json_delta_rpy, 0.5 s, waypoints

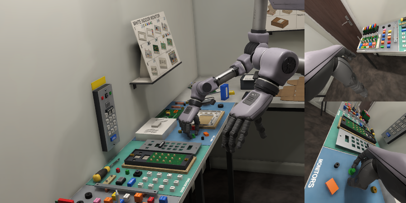R 431 -249 13, -2 0 -100, 93 36 -1, 19, tips 17 19 124, 22 61 122, 5 44 72, -11 40 64, -27 38 58. L 592 424 282, 0 0 -100, -100 0 0, 96, tips 15 12 123, 26 -105 124, 5 -106 125, -16 -106 122, -40 -102 103. Base. Camera 1113 1197 706, -31 -90 -30, -93 36 -11

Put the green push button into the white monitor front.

{"right": {"position": {"x": -2.4, "y": 2.5, "z": 7.0}, "rotation": {"roll": 0.3, "pitch": -1.0, "yaw": 0.1}, "grip": 0.16, "thumb": {"thumb_x": -1.3, "thumb_y": 6.1, "thumb_z": 1.0}, "index": {"index_x": 0.2, "index_y": 5.4, "index_z": 3.3}, "middle": {"middle_x": 0.0, "middle_y": 0.0, "middle_z": 2.3}, "ring": {"ring_x": 0.0, "ring_y": 0.0, "ring_z": 2.3}, "little": {"little_x": 0.0, "little_y": -1.0, "little_z": 2.3}}, "left": {"position": {"x": 0.5, "y": 1.0, "z": 1.1}, "rotation": {"roll": 0.1, "pitch": 0.0, "yaw": 0.0}}, "base": {"forward": 0.1, "left": 0.0, "turn_left": 0.0}}
